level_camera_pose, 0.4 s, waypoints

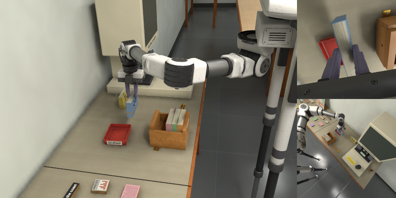R -113 642 1161, -2 100 -5, 98 1 -18, 24. Base. Camera 821, -3 50 87, 100 6 0
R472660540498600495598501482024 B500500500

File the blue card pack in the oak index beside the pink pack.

R504649520498600492597500478000
